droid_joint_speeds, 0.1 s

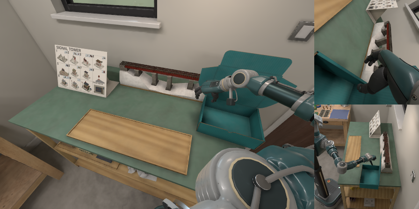R joints 92 123 -101 105 103 -42 -53, 307 -585 140, 13 -29 -95, 93 37 2, 64, tips 15 7 124, 23 86 125, 6 86 125, -10 40 66, -21 39 60. Torso joints 727. Base. Head -42 46. Camera 110 -60 609, 52 -46 -72, -67 -74 0

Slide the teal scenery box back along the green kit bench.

[0.15, 0.02, -0.30, -0.17, 0.25, 0.04, -0.54, 0.34, 0.000, 0.000, 0.000, 0.000, 0.000, 0.000, 0.000, 0.000, 0.000, 0.000, 0.000, 0.000, 0.000, 0.000, 0.000, -0.001, 0.000, 0.000, 0.00, 0.00, 0.00]
